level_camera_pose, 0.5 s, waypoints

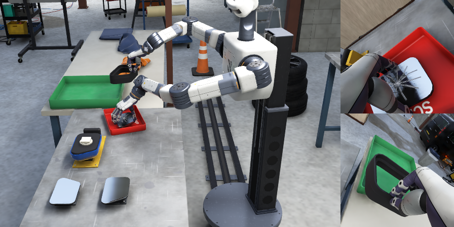R -222 784 2074, -15 99 5, -94 -16 29, 0, tips 16 41 124, 24 53 126, 6 54 125, -10 43 56, -22 42 51. L -256 958 1819, -3 100 -1, 96 3 29, 96, tips 14 9 124, 21 -102 125, 4 -100 125, -12 -101 122, -27 -96 107. Base. Camera 975, -1 45 89, 100 2 0
R445696768485599505406484529000t500500500i500500500m500500500r500500500l500500500 L436740705497600499596503529096t500500500i500500500m500500500r500500500l500500500 B500500500

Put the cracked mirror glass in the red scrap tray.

Rt509548465i490468480m497475482r500499500l501500500 Lt501509496i500488494m500487497r500490498l500487493
